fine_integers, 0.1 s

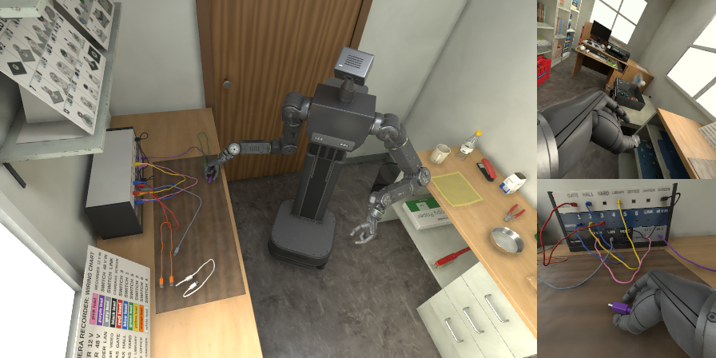R 257 -561 17, 69 8 -72, 16 -99 4, 14, tips 13 21 104, 13 58 105, 5 37 62, -8 34 55, -18 33 50. L 501 181 202, 56 -74 -37, -76 -64 11, 13, tips 13 -21 104, 13 -57 105, 5 -36 63, -8 -34 55, -18 -33 50. Base. Camera 1227 -69 1282, -64 -12 -76, -27 96 8
25750,-56148,1661,-28781,-2524,-11679,1372,1292,2106,10395,1320,5798,10496,515,3678,6249,-805,3383,5520,-1789,3300,5017,50120,18144,20197,20501,-8627,13030,1288,1277,-2123,10417,1269,-5711,10523,541,-3631,6257,-832,-3386,5526,-1817,-3307,5005,0,0,0

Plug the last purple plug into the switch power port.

25739,-56167,1689,-28786,-2525,-11674,864,1290,2477,10395,1319,5513,10496,532,3690,6194,-806,3383,5523,-1774,3301,5027,50136,18153,20190,20496,-8622,13031,1334,1272,-2123,10417,1255,-5685,10520,534,-3714,6193,-832,-3388,5535,-1801,-3329,4925,-8,-18,-2
